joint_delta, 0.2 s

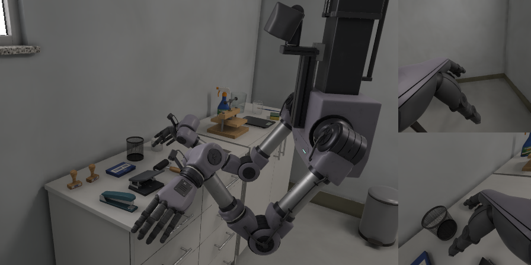R joints 27 -2 94 -36 -76 102, 649 -355 97, 76 7 -64, 3 -100 -7, 96, tips 15 -12 123, 26 105 124, 5 106 125, -16 106 122, -40 102 103. L joints 27 3 116 -41 -96 61, 532 406 179, 50 16 -85, -20 -94 -29, 96, tips 15 12 123, 26 -105 124, 5 -106 125, -16 -106 122, -40 -102 103. Torso joints 344. Base. Camera 401 1069 651, 3 -94 -33, -100 -5 5

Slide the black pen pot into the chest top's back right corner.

R519490423448522524500t500500500i500500500r500500500 L500500501502499500500 B500500500
